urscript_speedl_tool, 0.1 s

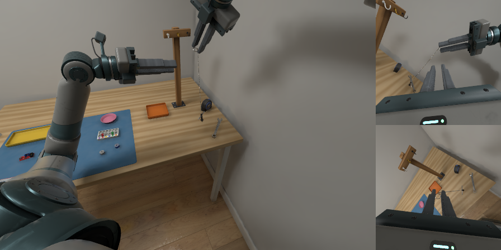R 37 153 590, -24 79 56, 67 55 -50, 18. L -55 197 518, 90 14 42, 38 -73 -57, 20. Camera 582, 0 66 75, 100 0 0

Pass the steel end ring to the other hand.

speedl(in_tool([0.092, 0.010, 0.020, 0.21, 0.18, 0.43]), a=5) # right
rq_move(238) # right
speedl(in_tool([0.066, -0.029, 0.153, -0.35, 0.63, 0.00]), a=5) # left
rq_move(216) # left
